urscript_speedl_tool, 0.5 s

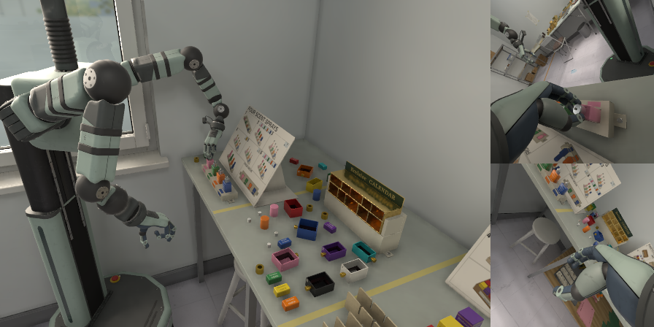R -230 608 704, 0 100 -1, 82 1 57, 48, tips 13 9 105, 20 69 105, 6 70 105, -8 33 55. L -140 628 1288, 0 100 -1, 34 1 94, 10, tips 12 -27 104, 21 -51 105, 5 -49 104, -9 -36 47. Base. Camera 708, 1 46 89, 100 -2 0

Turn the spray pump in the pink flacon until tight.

speedl(in_tool([-0.001, 0.000, 0.000, 0.00, 0.00, 0.00]), a=5) # right
rq_move(102) # right
set_thumb([0.000, 0.000, 0.000]) # right
set_index([0.000, 0.000, 0.000]) # right
set_middle([0.000, 0.000, 0.000]) # right
set_ring([0.000, 0.000, 0.000]) # right
speedl(in_tool([-0.001, -0.003, -0.001, -0.01, 0.01, 1.41]), a=5) # left
rq_move(255) # left
set_thumb([-0.002, 0.010, 0.006]) # left
set_index([0.000, -0.006, 0.004]) # left
set_middle([0.000, -0.004, 0.003]) # left
set_ring([0.000, 0.000, 0.000]) # left
set_base([0.000, 0.000, 0.000])
